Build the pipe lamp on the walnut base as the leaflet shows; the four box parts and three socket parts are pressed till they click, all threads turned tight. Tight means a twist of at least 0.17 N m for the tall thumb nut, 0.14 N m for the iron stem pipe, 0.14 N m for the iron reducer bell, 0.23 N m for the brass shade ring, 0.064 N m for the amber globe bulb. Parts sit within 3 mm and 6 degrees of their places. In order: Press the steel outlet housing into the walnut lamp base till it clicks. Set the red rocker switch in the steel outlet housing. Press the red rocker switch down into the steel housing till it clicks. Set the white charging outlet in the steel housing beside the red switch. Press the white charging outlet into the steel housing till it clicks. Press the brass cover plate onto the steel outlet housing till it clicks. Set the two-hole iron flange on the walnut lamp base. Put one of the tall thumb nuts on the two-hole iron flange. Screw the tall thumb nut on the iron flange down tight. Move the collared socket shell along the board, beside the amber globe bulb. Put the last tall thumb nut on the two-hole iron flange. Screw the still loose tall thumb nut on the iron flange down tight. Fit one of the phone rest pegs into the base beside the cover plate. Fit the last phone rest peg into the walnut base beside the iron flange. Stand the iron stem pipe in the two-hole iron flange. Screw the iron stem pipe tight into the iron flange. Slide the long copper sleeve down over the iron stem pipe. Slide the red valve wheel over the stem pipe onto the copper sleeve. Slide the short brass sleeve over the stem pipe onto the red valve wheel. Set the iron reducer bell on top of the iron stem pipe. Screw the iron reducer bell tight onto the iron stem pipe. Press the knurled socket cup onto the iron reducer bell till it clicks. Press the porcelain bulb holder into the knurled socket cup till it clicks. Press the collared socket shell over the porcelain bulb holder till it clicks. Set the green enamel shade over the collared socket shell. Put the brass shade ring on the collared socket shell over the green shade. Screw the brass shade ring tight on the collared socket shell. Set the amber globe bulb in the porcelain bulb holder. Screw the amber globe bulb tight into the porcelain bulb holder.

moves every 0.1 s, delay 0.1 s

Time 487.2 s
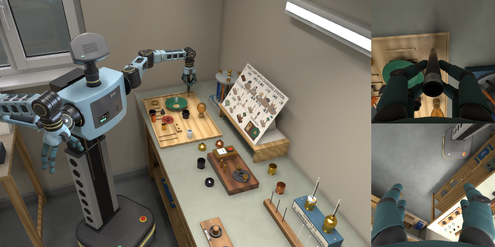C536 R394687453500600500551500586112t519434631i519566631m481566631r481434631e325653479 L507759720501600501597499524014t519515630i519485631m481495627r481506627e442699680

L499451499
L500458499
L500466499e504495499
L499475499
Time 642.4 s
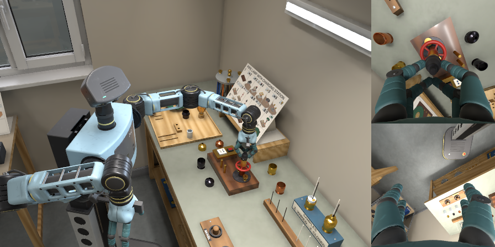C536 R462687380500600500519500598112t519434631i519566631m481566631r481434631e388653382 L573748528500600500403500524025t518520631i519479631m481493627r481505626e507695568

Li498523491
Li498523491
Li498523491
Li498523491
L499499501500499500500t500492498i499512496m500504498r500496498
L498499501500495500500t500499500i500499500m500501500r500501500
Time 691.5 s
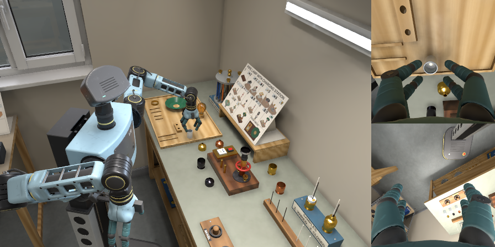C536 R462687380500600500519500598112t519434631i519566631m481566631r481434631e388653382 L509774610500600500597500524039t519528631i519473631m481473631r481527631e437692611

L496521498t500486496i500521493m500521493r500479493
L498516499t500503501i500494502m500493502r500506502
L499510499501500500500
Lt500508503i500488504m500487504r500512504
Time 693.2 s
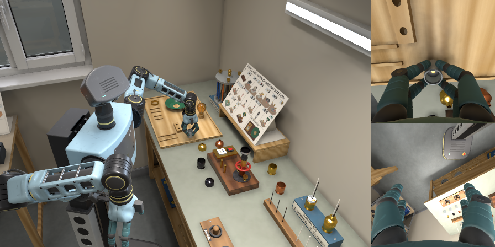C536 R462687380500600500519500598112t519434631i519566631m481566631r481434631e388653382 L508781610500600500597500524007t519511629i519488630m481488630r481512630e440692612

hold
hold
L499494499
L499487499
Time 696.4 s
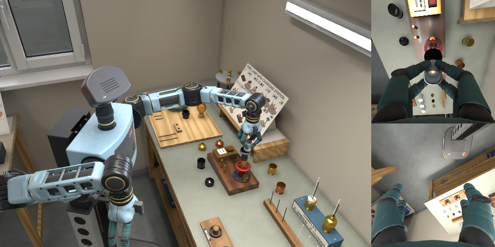C536 R462687380500600500519500598112t519434631i519566631m481566631r481434631e388653383 L572727520500600500597500524006t519511629i519489629m481488630r481512630e509687560

hold
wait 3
L498499502
hold
hold
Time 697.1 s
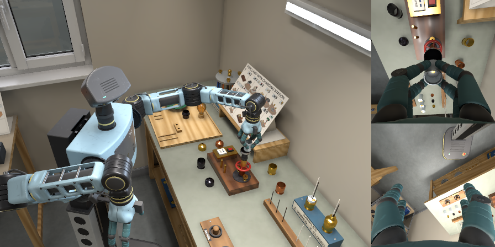C536 R462687380500600500519500598112t519434631i519566631m481566631r481434631e388653383 L573727520500600500597500524006t519511629i519489629m481488630r481512630e509687561

hold
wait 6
L498502506
L496504510499500500500
L496507512
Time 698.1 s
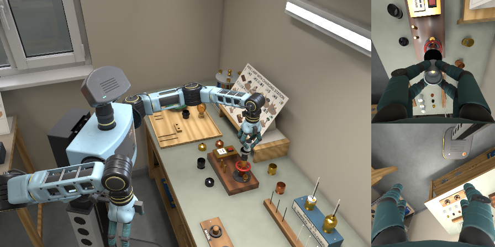C536 R462687380500600500519500598112t519434631i519566631m481566631r481434631e388653383 L572728521500600500597500524006t519511629i519489629m481488630r481512630e509687562

L496507510
L497508507
L498507504
hold
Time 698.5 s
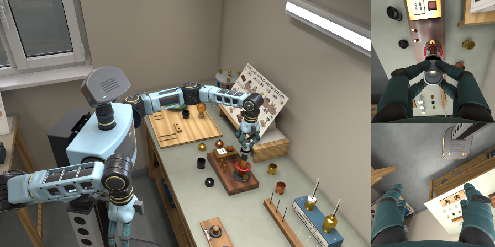C536 R462687380500600500519500598112t519434631i519566631m481566631r481434631e388653383 L571730524500600499597500524006t519511629i519489629m481488630r481512630e508689565

hold
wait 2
L499500500
hold
L499502500
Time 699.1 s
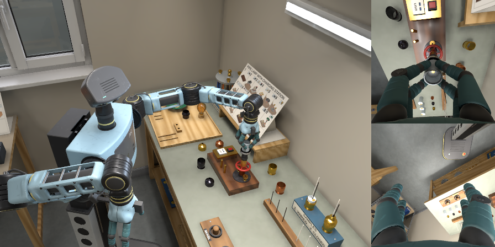C536 R462687380500600500519500598112t519434631i519566631m481566631r481434631e388653383 L572731524500600499597500524006t519511629i519489629m481488630r481512630e508689565

L499503500
L499504501
L498504501
L498504501
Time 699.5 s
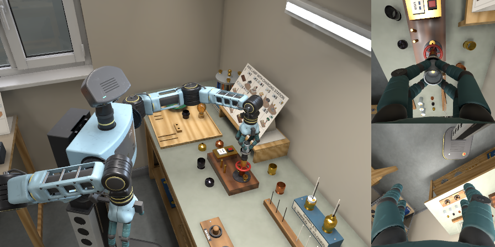C536 R462687380500600500519500598112t519434631i519566631m481566631r481434631e388653383 L572732524500600499597500524006t519511629i519489629m481488630r481512630e508689565

L498504501
L499503500
L499502501
hold
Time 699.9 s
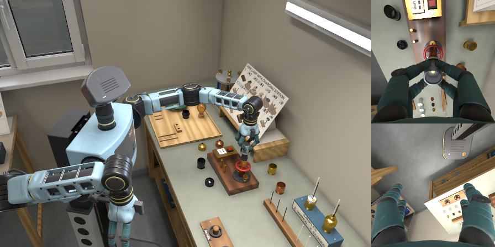C536 R462687380500600500519500598112t519434631i519566631m481566631r481434631e388653383 L571734524500600499597500524006t519511629i519489629m481488629r481512630e508690565

hold
L499499501
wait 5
L499500501t499485493i500524487m500525487r500475486
L499501501t499477486i500535475m500535475r500465474
L499503501t499476485i500536474m500536474r500463473
L499504500i500535473m500536473
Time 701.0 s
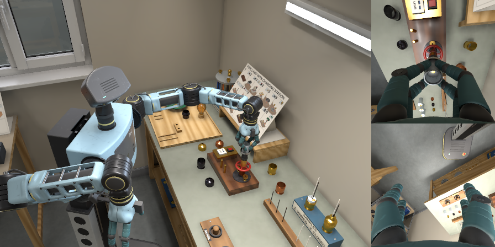C536 R462687380500600500519500598112t519434631i519566631m481566631r481434631e388653383 L571734524500600499597500524004t519509629i519490629m481489629r481511629e508690565

L499505501m500535474r500464473
L499506501i500535474
L499507501
L499509501500500500500
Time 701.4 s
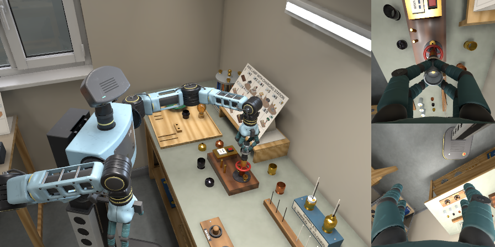C536 R461687380500600500519500598112t519434631i519566631m481566631r481434631e388653383 L571734524500600499597500524002t520508628i519490629m481490629r481511629e508690565

L500510501
L500511501
L500512501
L499513501
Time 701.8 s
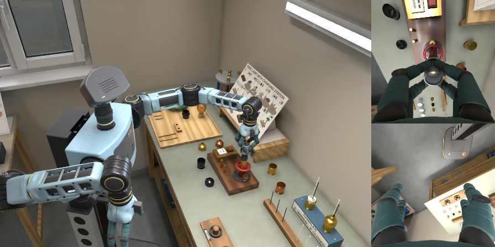C536 R461687380500600500519500598112t519434631i519566631m481566631r481434631e388653383 L571734524501600499597500524002t520508628i519490628m481491628r481510629e508690566

L500514501
L500516501
L501501501
hold
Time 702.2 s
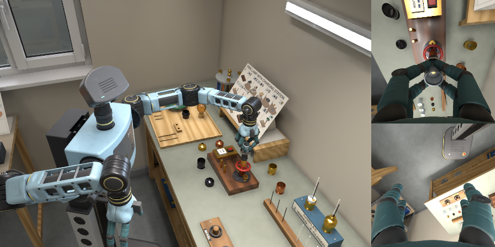C536 R461687380500600500519500598112t519434631i519566631m481566631r481434631e388653382 L571734524501600499597499524001t520508627i519491628m481491628r481511629e508691566

L501501501
hold
hold
hold
L499499501
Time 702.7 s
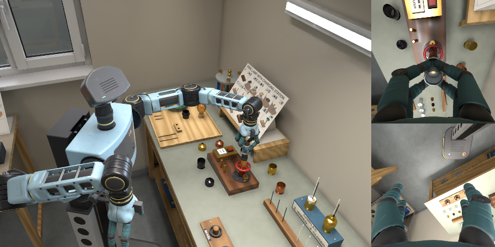C536 R462687380500600500519500598112t519434631i519566631m481566631r481434631e388653383 L571734524500600499597500524001t520508627i519491628m481491628r481511629e508690565

hold
hold
hold
hold
hold
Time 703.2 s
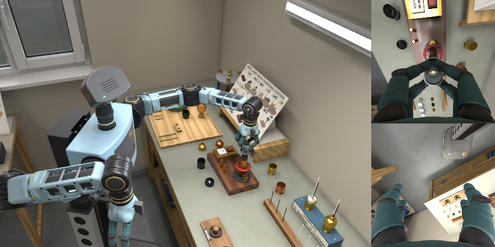C536 R462687380500600500519500598112t519434631i519566631m481566631r481434631e388653383 L571734524500600499597500524001t520508627i519490628m481491628r481511629e508690566

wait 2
Lt499479488i500534475m500533476r500465474
L499501501t499488493i500524485m500523485r500474484
Lt499506501i500501499m500501499r500497498
L499502501t498519504i500483503m500483503r500515502
Lt498521504i500480503m500480503r500518502
Lt499520502i500479502m500479502r500520502
Lt499508500i500489501m500488501r500511501
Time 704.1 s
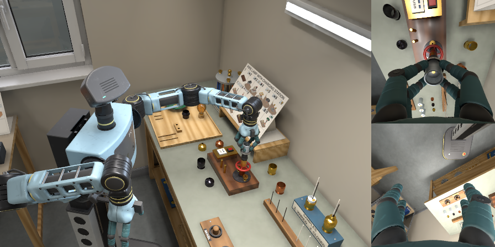C536 R462687380500600500519500598112t519434631i519566631m481566631r481434631e388653383 L571735524500600499597500524027t519523631i519480630m481480630r481520630e508690566

Lt500501500i500497500m500497500r500503500
Lt500497500i500501500m500501500
Li500502500m500502500
L499498501
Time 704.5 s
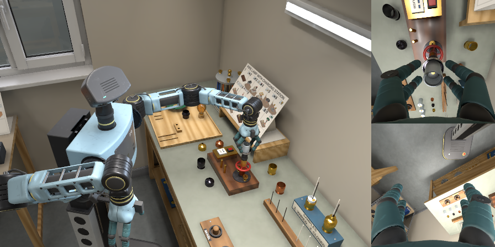C536 R462687380500600500519500598112t519434631i519566631m481566631r481434631e388653383 L571735524500600499597500524043t519530631i519470631m481470631r481530631e508690566

L499491501r500499500
L499483501
L498471503
L495465508
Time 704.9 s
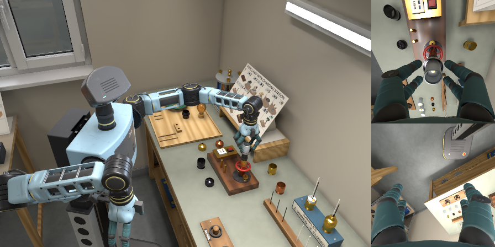C536 R462687380500600500519500598112t519434631i519566631m481566631r481434631e388653383 L572732524500600499597500524041t519529631i519471631m481471631r481529631e508689565

L486469525500501500500
L476481544
L468496561500502500500
L464508570500502500500
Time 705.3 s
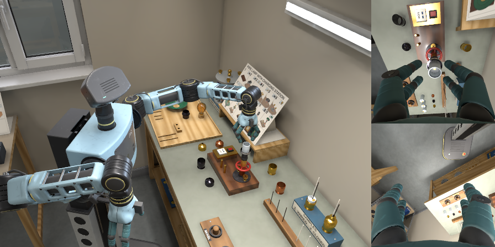C536 R462687379500600500519500598112t519434631i519566631m481566631r481434631e388653383 L567722532501600499597500523041t519529631i519471631m481471631r481529631e503687576

L463517573500503501500
R499500501 L463522572500503501500
L463525571500503501500
L463526571
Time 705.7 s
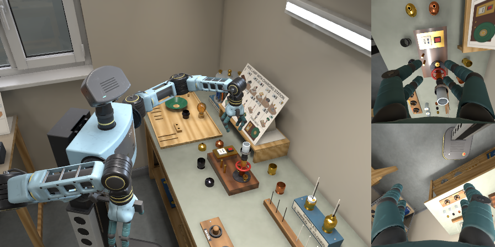C536 R462687380500600500519500598112t519434631i519566631m481566631r481434631e388653383 L557727553501600499598499520041t519529631i519471631m481471631r481529631e492690591

L462526571501503501500
L462525571
L462525570501503501500
L463526570500503501500
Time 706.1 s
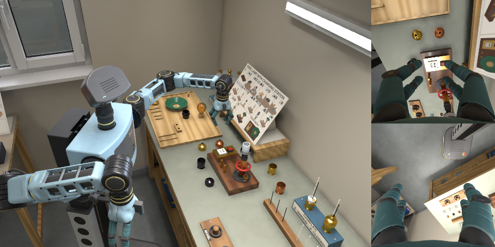C536 R462687380500600500519500598112t519434631i519566631m481566631r481434631e388653382 L545735576501600499599499517041t519529631i519471631m481471631r481529631e474693604

L464526570500503500500
L463525570500503500500
L463525570e457500509
L463524570501502500500e462500506
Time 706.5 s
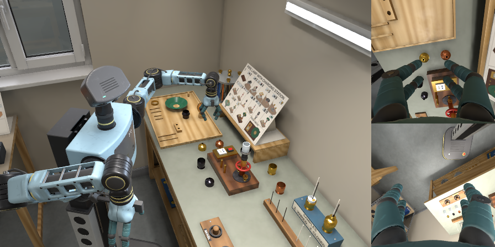C536 R462687380500600500519500598112t519434631i519566631m481566631r481434631e388653382 L532745603500600499599500513041t519529631i519471631m481471631r481529631e454693611

L463525569501503500500e468502504
L463525569
L463525569501503500500
L464524568
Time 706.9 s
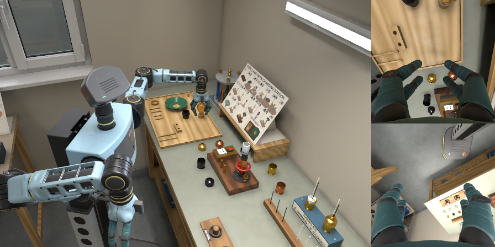C536 R462687380500600500519500598112t519434631i519566631m481566631r481434631e388653383 L521753623500600499599500511041t519529631i519471631m481471631r481529631e446694612

L466523564501502500500
L468521560501502500500
L472519553
L476517546502502500500
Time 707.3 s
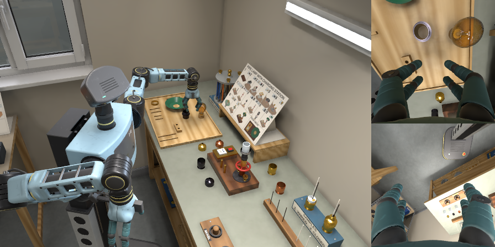C536 R462687380500600500519500598112t519434631i519566631m481566631r481434631e388653382 L510761645500600498600500508041t519529631i519471631m481471631r481529631e442694612

L481516538
L485515529
L491515518
L495515508
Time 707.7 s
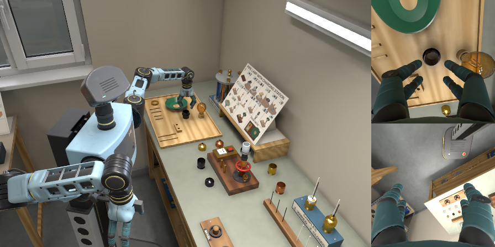C536 R462687380500600500519500598112t519434631i519566631m481566631r481434631e388653382 L502768660500600499600500507041t519529631i519471631m481471631r481529631e446695612

hold
L500505499
hold
hold
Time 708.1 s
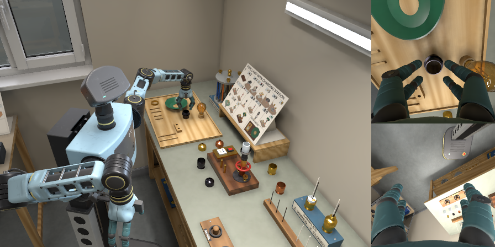C536 R462687380500600500519500598112t519434631i519566631m481566631r481434631e388653383 L502771661500600500600500507041t519529631i519471631m481471631r481529631e447695612

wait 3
L500499498
L500499497
hold
hold
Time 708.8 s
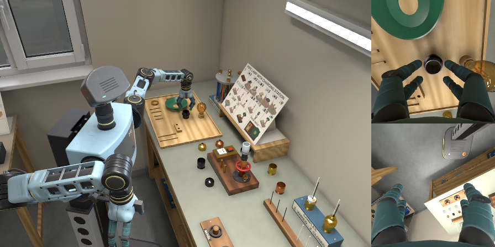C536 R462687380500600500519500598112t519434631i519566631m481566631r481434631e388653383 L502771661500600500600500507041t519529631i519471631m481471631r481529631e447695612

hold
L500508498e502504499
L500516497e505505499
L500521497e507506499
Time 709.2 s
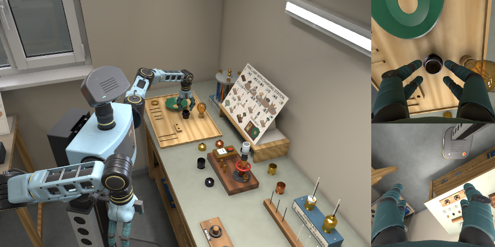C536 R462687380500600500519500598112t519434631i519566631m481566631r481434631e388653383 L502773660500600500600500507041t519529631i519471631m481471631r481529631e447696612

L499520498
L499515498
L499509499
hold
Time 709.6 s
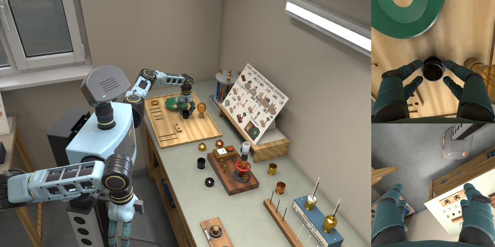C536 R462687380500600500519500598112t519434631i519566631m481566631r481434631e388653382 L502779660500600500600500507041t519529631i519471631m481471631r481529631e449697611

hold
hold
Lt500494500i500506500m500506500r500494500
Lt500488500i500512500m500512500r500488500
Lt500488500i500512500m500512500r500488500
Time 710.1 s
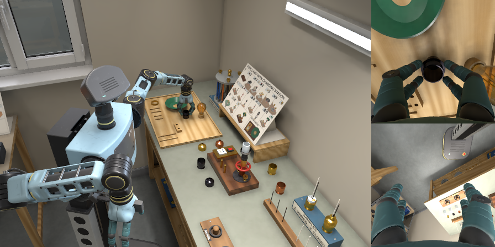C536 R462687380500600500519500598112t519434631i519566631m481566631r481434631e388653382 L502779660500600500600500507036t519526631i519474631m481473631r481526631e449697611

Lt500498499i500504499m500503499r500497499
Lt500495498i500510496m500508497r500492497
Lt500489495i500518492m500517493r500484493
Lt500490497i500516494m500515495r500485495
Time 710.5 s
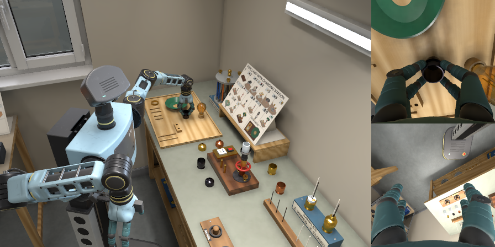C536 R462687380500600500519500598112t519434631i519566631m481566631r481434631e388653382 L502779660500600500600500507025t519520631i519480631m481480631r481520631e449697611

hold
Lt500490497m500515495
hold
L499497499
L499491500
L500482499
L501470497
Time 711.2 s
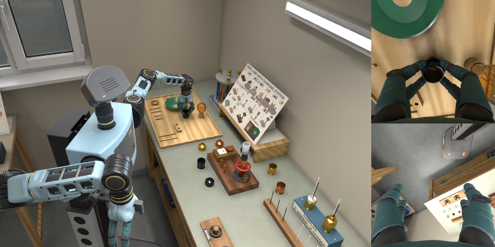C536 R462687380500600500519500598112t519434631i519566631m481566631r481434631e388653382 L502777660500600500600500507024t519520631i519480631m481480631r481520631e448696611

L503461492
L511459475t499489496i500518493m500517493r500482493
L519462458t499487495i500521491m500520492r500480492
L528466442t499486494i500523490m500522490r500478490e490497501
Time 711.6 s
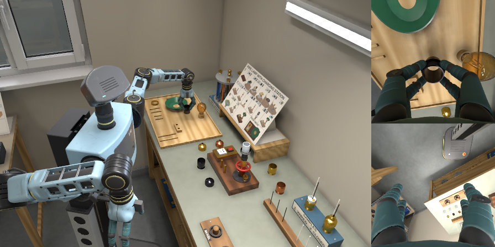C536 R462687380500600500519500598112t519434631i519566631m481566631r481434631e388653382 L504766656500600500600500507024t519520630i519480631m481480630r481520631e444695612

L532468433m500522491r500478491e496499500
L535469428e504501500
L535470427
L535471427
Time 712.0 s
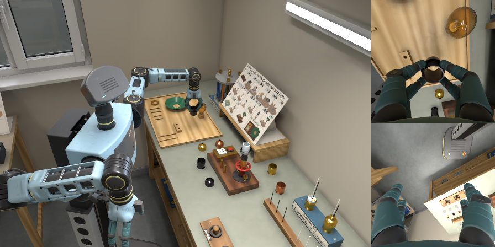C536 R462687380500600500520500598112t519434631i519566631m481566631r481434631e388653383 L516755632500600501600500507024t519520630i519480631m481480631r481520630e442694612

L535471427
L535471427
L536471427
L536471427
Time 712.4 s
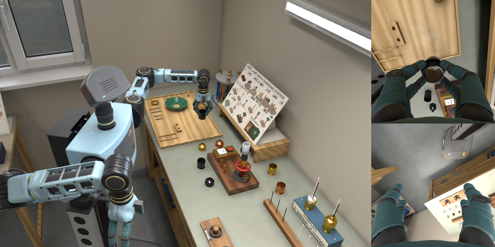C536 R462687380500600500519500598112t519434631i519566631m481566631r481434631e388653383 L527746611500600501600500507024t519520630i519480631m481480631r481520630e449693611

L535471427
L534471427
L534471428
L534471428499500500500e555495474
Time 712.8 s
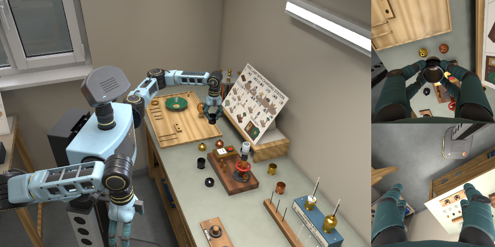C536 R462687380500600500519500598112t519434631i519566631m481566631r481434631e388653383 L539737587500600501600500507024t519520630i519480631m481480631r481520630e464694608

L534470428e556491469
L534470429
L534470429
L534470429
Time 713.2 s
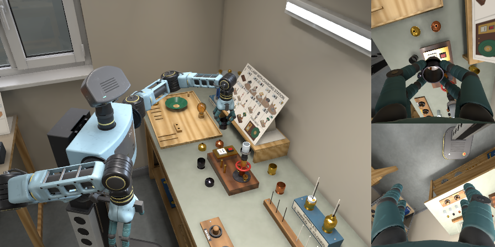C536 R462687380500600500519500598112t519434631i519566631m481566631r481434631e388653383 L551727564500600500600500507024t519520630i519480631m481480631r481520630e483691599

L533471430
L531474434
L529476438
L526481445
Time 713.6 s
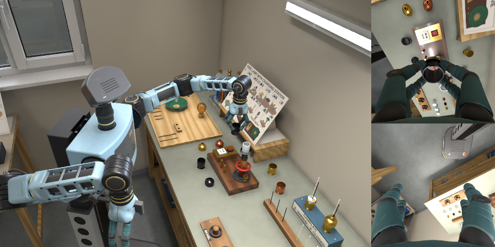C536 R462687380500600500519500598112t519434631i519566631m481566631r481434631e388653383 L563717538499600500600501507024t519520630i519480631m481480631r481520630e502686577

L523485452
L519492461
L514497470
L509504482
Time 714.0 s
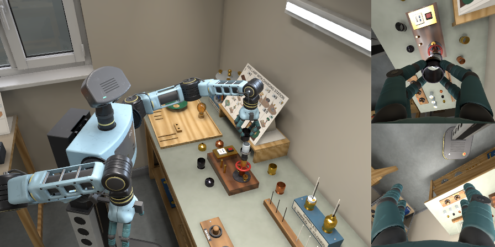C536 R462687380500600500519500598112t519434631i519566631m481566631r481434631e388653383 L570714523499600500600501507024t519520630i519480631m481480631r481520630e508682561

L504509492t499488496i500520492m500519493r500481493
L501509499t499491497i500516494m500515494r500485494
L499505502
Lr500485495
